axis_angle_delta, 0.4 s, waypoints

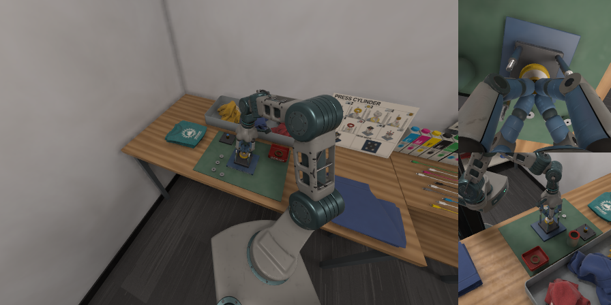R 534 -30 128, 0 0 -100, -44 90 0, 6, tips 0 -13 158, 13 0 158, 0 13 158, -13 0 158. Base. Camera 15 149 733, 64 -12 -76, -18 -98 0

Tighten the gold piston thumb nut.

position: 0.0 0.2 -0.2; rotation: 0.00 -0.01 1.00 46.5; gripper: 0.5; thumb: 0.0 0.0 0.0; index: -0.1 0.0 0.0; middle: 0.0 0.0 -0.1; ring: 0.1 0.0 0.0
base: 0.0 0.0 0.0
